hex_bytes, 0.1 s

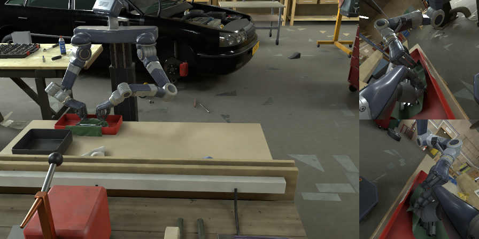R -584 879 1899, 15 99 -1, 99 -15 -6, 0, tips 16 43 124, 23 53 124, 6 47 125, -10 43 56, -22 42 51. L -461 879 1891, -16 99 1, 99 16 -5, 0, tips 14 -42 124, 23 -55 125, 9 -55 126, -10 -43 56, -22 -42 51. Base. Camera 1744, 0 43 90, 100 1 0

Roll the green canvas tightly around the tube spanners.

7E68067E17EF804800FFF8008008008008008008008008008008008008008008007ED7FA7E081E7F2802FFF800800800800800800800800800800800800800800800800800800
